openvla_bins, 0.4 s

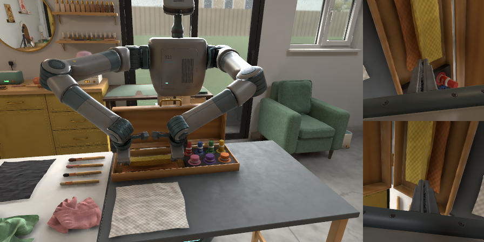R -240 179 1054, -11 56 82, 13 83 -55, 2. L -36 168 1088, -10 56 82, -13 -83 54, 2. Base. Camera 600, 1 -93 -36

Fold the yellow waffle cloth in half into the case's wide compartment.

129 137 125 128 128 128 2 129 138 125 126 127 129 2 128 128 128
